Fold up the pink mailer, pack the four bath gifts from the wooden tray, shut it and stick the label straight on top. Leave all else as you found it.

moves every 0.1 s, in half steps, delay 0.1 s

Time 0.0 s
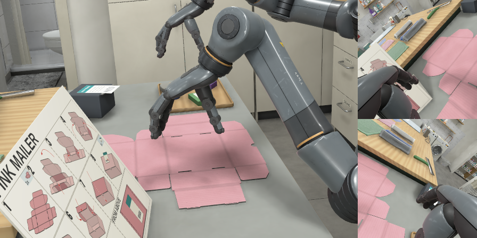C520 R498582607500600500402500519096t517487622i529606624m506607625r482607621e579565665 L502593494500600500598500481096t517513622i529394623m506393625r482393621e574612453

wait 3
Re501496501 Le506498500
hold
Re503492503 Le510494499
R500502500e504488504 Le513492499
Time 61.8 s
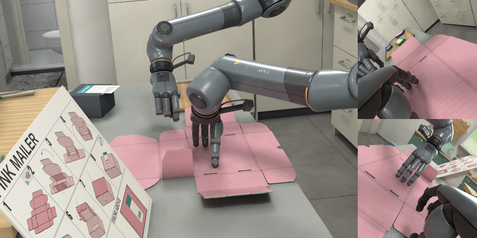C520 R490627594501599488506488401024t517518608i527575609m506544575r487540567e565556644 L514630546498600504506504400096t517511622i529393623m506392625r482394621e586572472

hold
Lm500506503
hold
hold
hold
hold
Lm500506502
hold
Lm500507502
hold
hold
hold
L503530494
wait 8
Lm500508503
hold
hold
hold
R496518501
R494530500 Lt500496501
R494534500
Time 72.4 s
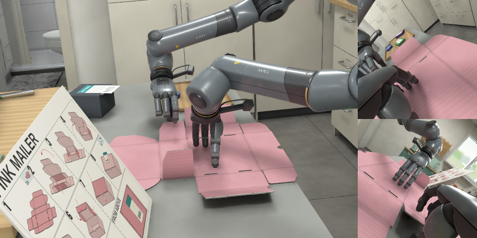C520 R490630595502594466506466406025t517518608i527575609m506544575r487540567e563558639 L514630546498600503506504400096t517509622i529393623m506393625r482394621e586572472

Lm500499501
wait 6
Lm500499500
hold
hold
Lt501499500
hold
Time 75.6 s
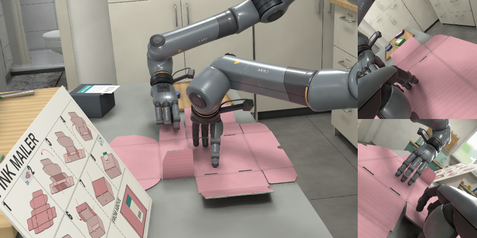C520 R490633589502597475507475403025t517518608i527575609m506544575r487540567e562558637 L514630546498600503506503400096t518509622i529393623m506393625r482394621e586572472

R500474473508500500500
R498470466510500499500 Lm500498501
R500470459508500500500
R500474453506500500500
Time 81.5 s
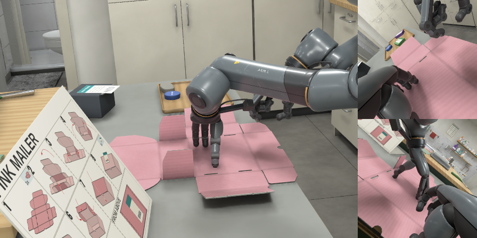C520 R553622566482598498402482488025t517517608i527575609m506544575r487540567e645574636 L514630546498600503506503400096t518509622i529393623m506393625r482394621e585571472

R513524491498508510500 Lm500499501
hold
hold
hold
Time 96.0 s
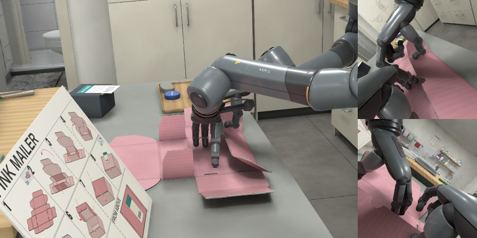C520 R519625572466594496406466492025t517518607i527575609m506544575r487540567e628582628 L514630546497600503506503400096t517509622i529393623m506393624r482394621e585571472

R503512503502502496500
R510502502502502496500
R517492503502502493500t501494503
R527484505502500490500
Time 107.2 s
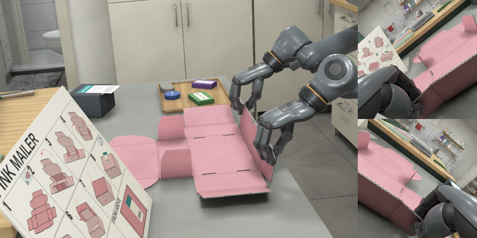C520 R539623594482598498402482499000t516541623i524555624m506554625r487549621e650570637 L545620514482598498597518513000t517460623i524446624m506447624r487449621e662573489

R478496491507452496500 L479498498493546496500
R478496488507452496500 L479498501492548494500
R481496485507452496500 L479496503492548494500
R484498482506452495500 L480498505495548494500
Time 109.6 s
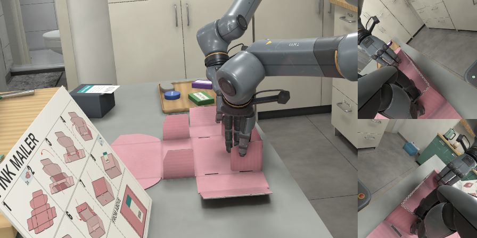C520 R527621578494600500517501401000t516541623i524553624m506555625r487549621e571536666 L531619523493600499498499400000t516460623i524446624m506447624r487450621e591545440

R501500518496550498500 L504502480504450502500
R504500519496550498500 L506502480504448502500
R505500517497550500500 L508502482504448502500
R505500517496548501500 L508502482503452500500
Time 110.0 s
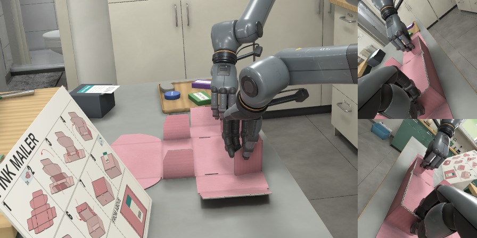C520 R527622582494600500480499402000t516541623i524553624m506555625r487549621e581537671 L532619519493600500534502406000t516460623i524446624m506447624r487450621e603546437

R502500511496530501500 L503502489501470501500
R500500503 Lt505470485i499517492
hold
hold
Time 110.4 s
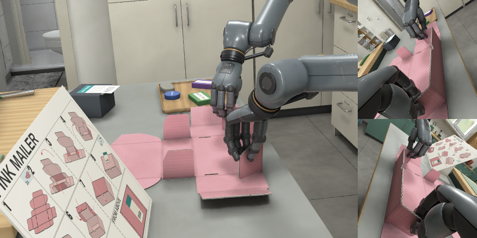C520 R528621585493600499459496409000t516541623i524553624m506555625r487549621e590540673 L533619516493600500554503416000t516460623i524446624m506447624r487450621e611550437

Rm500483490 L500500500
hold
hold
hold
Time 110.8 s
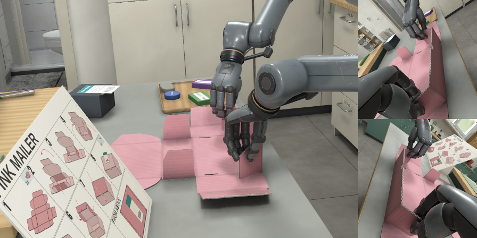C520 R528621585493600499459496409000t516541623i524553624m506555625r487549621e590541673 L533619516493600500554503416000t517460623i524446624m506447624r487450621e611550437

Lt503478491i499512495m500506497r500505498
L499500501t501493498i500504499m500502499r500501499
Rt507530485i499486494 Lt500501500i500499500m500499500r500499500
L499502501t500501500i500498500m500498500r500498500
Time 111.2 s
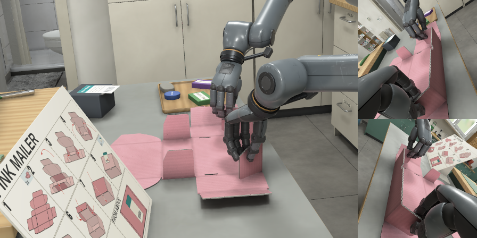C520 R528621585493600499459496409000t516541623i524553624m506555625r487549621e590541673 L533619516493600500554503416000t517461623i524446624m506447625r487449621e611550437

L499502501500500500500t500501500i500498500m500498500r500498500
L499500501t500501500i500497500m500497500r500498500
Lt500505499i501494500m500493500r500495500
L499500501t501513499i501488500m500488500r499486500
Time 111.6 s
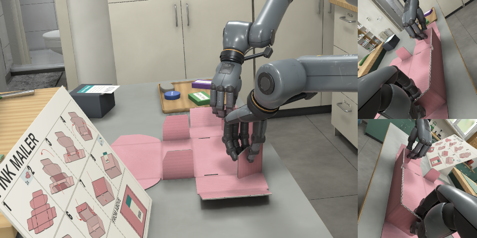C520 R528621585493600499459496409000t516541623i524554624m506554625r487549621e590541673 L532619517493600499554503416004t516464624i524443624m506444625r487447621e611550437

L499500501t501518499i501484500m500484500r498482500
L499500501500502500500t500518500i502482500m500484500r498481500
L499500501t500517500i502482500m500482500r498482500
L499500501t500515501i501484500m500484500r499487500
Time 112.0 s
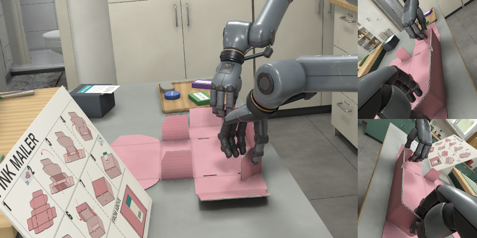C520 R528621585493600499458496409000t517541623i524554624m506554624r487549621e590541673 L532619517493600500553503415040t517482623i526424624m506426625r485427621e610551437

L499500501i501491500r499488500
L499500501m500494500
L500500503m500498500
L499500501
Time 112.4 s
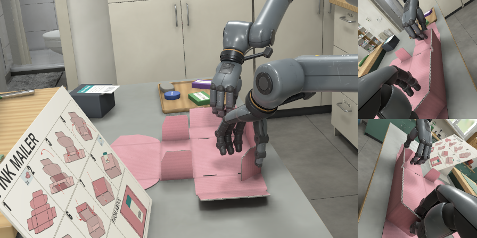C520 R528621585493600499458496409000t517541623i524554624m506554624r487549621e590541673 L532619517493600500553503415066t517495624i527413624m506412625r484413621e610551438

L493498493
L486498485500496500500
L478498477501490501500
Rt506529486i499485493m500483490 L474500469503486500500
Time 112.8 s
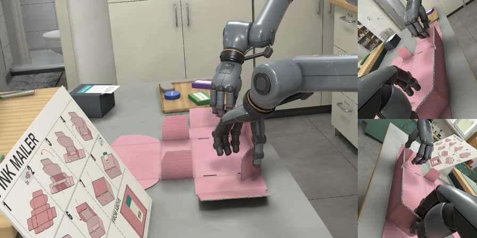C520 R528621585493600499458496409000t517541623i524554624m506554624r487549621e590541673 L530619515493600500555503417066t517495624i527413624m506412625r484412621e609550437

L477500464501482499500
L486502464500474497500
L502504470500462497500
L523506478500454497500
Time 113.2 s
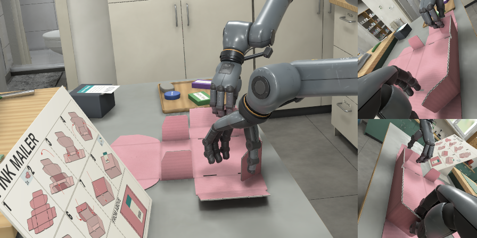C520 R528621585493600499458496409000t517541623i524554624m506554624r487549621e590541673 L526619508495600500569503428066t517495624i527413624m506412625r484412621e612550437

L533506483502450496500
L532506484502448496500
L533506486500450497500
L536508489500452497500
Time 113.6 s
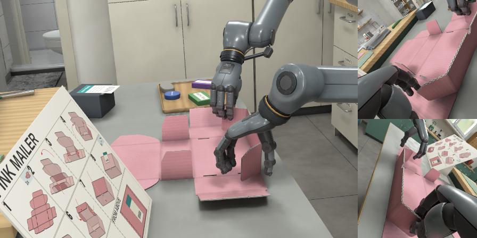C520 R528621585493600499458496409000t517541623i524554624m506553624r487549621e590541673 L532621503499600500591501458066t517495624i527413624m506412625r484412621e626558443

L535504500501460499500
L534502512500472500500
L532500517499480499500
L526500516499486499500
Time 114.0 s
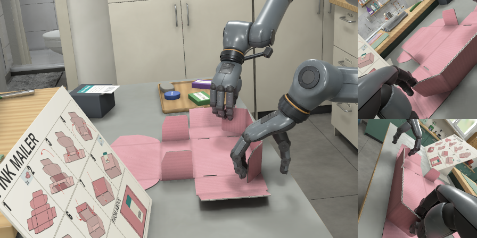C520 R528621585493600499458496409000t517541623i524554624m506553624r487549621e590541673 L540622504500600500599500484066t517495624i527412624m506412625r484412621e640565452

L515500510500492500500
hold
hold
L500500500
L500500503t500498500i500504500m500503500r500502500
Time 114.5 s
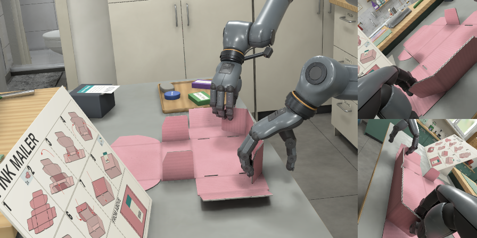C520 R528621585493600499458496409000t517540623i524554624m506553624r487549621e590541673 L543622506500600500599500489066t517495624i527412624m506412625r484412621e644567456

Rt505529486m500483489 L494500517500502500500t500496500i499506500m500505500r500505500
L488500531500504500500t500496500
L486500541500508500500t500496500i499506500m500505500r500505500
L486500546500512500500t500496500i500505500m500500499r500505500
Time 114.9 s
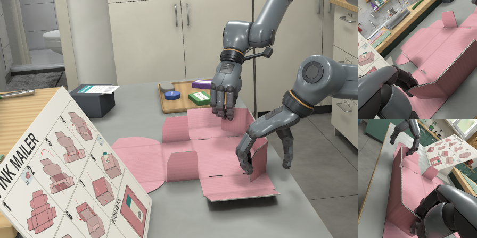C520 R528621585493600499458496409000t517540623i524554624m506553624r487549621e590541673 L542622509500600500599500488059t517492624i527417624m506415625r484416621e641569458

L488500549500514500500t500496500i500505500m500499500r500505500
L491500546500514500500t500496500i500505500r500505500
L494500544500512500500t500496500i500504500m500500501r500505500
L499500542500510500500t500496500i500505500r500505500
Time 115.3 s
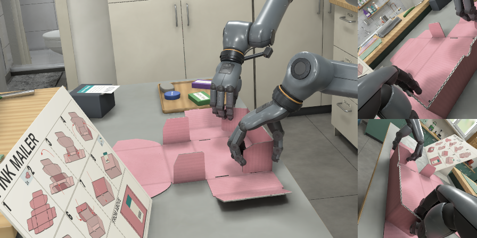C520 R528621585493600499459496409000t516540623i524553624m506554624r487549621e590540673 L539622519500600500598500479053t517488624i526423624m506413625r485422621e635573460

L500500541500508500500t500496500i500504500m500501500r500505500
R501500499500502500500 L501500540501506499500t501500500i500504500m500500499r500505500
Rt508530486i499489495m500481488 L504500534503504500500i500504500r500506500
Rt509531485i499492496 L505498526501502501500t503500500i500504500r500505500
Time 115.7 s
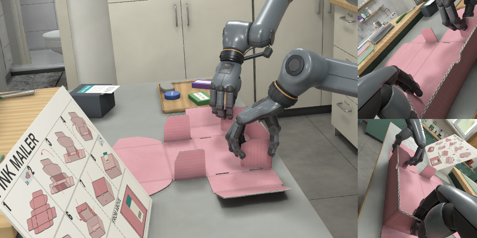C520 R528621585493600500458497409000t514539624i524550623m506555625r487549621e590540673 L539622527500600500596500472050t514487624i526429624m506413625r485428621e631576464

L507498516i500504500r501506500
Rt511532485i500495498m500479487 L507500510t504499500i500504500r501506500
L504500507i500504500r501506500
Li500504500r501506500
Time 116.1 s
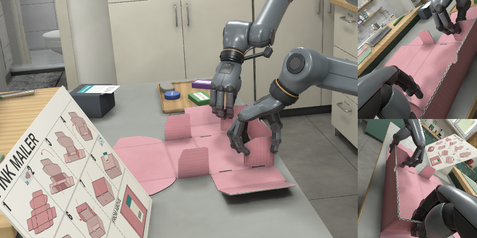C520 R528621585493600500458497409000t513538624i524548622m506556625r487549621e590540673 L540622531500600500596500471050t513490623i525433624m506413624r486434621e631576465

Li500504500r501506499
Rt512533484i500496498 Li500504500r501507499
L500498503t504496501i501489501m500505501r499489500
Lt505497501i502479500m500504500r497472499
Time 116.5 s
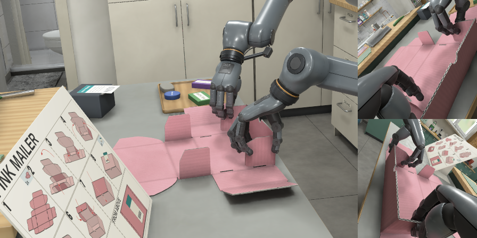C520 R528621585493600500459497409000t513538624i524548622m506556625r487549621e590540673 L540622531500600500596500471050t513492623i525438624m506413624r486441621e631576465

Lt506497501r497470498
Rt513533484i500497498m500478486 Lt506496501m500501500r498483498
Lt507496501r500498500
Lt507495500r500504501
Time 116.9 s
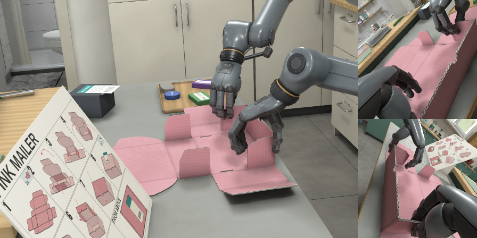C520 R528621585493600500459497409000t513538624i524548622m506556625r487549621e590540673 L540622531500600500596500471058t514492623i527418625m506417624r484413620e631576465

L498498504t508494500
Rt514534484i500497499
L498496504t508493500
L498488504
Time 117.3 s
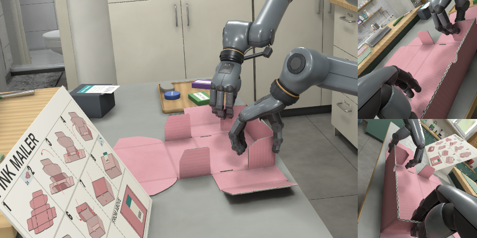C520 R527621585493600500459497409000t513538624i524548622m506556625r487549621e590540673 L540622531500600500596500471058t515492623i527417625m506417625r484416621e631576465

L498476504t507492500
Rt515534483i500498499 L498464504t507492500
L500456503500496500500
R502500493500502500500 L500454500501490499500e494502503
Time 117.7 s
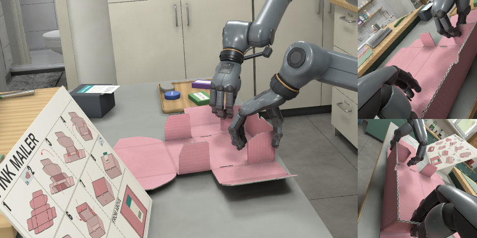C520 R527621585493600500459497409000t513537624i524548622m506556625r487549621e590540673 L540618531500600500596500471057t516491623i527417625m506417625r484417621e631576465

Rt515535483i500499500m500479486 L503454497503480500500e501506513
L509466492501466501500t507492501
L513480488501456501500
L513488485500452500500
